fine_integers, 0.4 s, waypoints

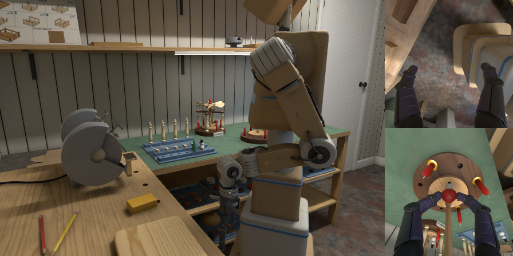R 138 -620 879, 20 5 -98, -18 98 1, 26, tips 0 -21 146, 0 21 146. L 129 290 705, 0 0 -100, 0 -100 0, 126, tips 0 75 146, 0 -74 147. Base. Camera -61 1033 1263, 38 -89 -24, -92 -39 -1
13769,-62030,87911,-2646,29274,475,2601,0,-2124,14577,0,2136,14645,12947,28988,70488,-31394,4,25,12610,0,7455,14602,0,-7407,14654,0,0,0

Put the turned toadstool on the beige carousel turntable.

13858,-61834,87226,-2649,29272,480,1039,0,-266,13876,0,-621,13441,12964,28964,70496,-31399,3,27,12610,0,7458,14600,0,-7409,14653,-2,-1,0
